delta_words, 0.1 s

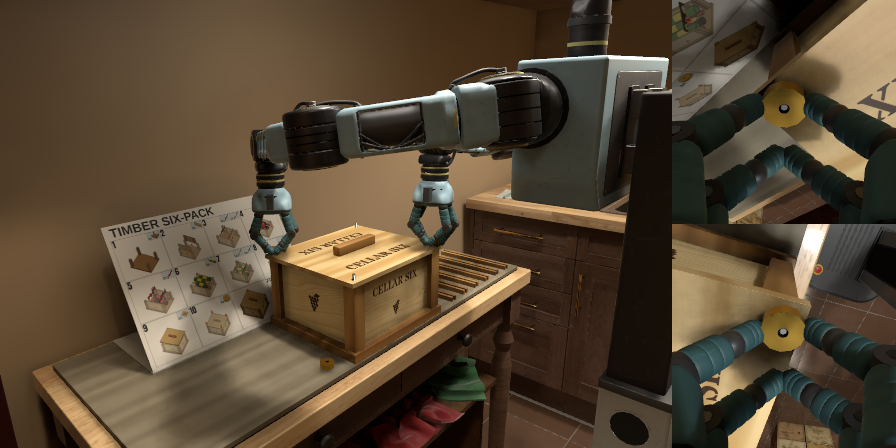R 200 336 1037, -4 100 -8, 88 0 -47, 20, tips 17 -18 130, 19 18 130, -19 4 127, -19 -6 127. L -144 336 1009, 0 100 -9, 100 1 6, 20, tips 20 18 130, 19 -18 130, -19 -5 127, -19 5 127. Base. Camera 533, -1 27 96, 100 3 0

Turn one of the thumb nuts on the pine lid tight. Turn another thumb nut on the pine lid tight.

R left 2 up 1 away 1 cw 9 close 15t501519492i500472486m500483490r500516490 L left 3 cw 7 close 15t499481492i500528486m500517491r500483491 B500500500
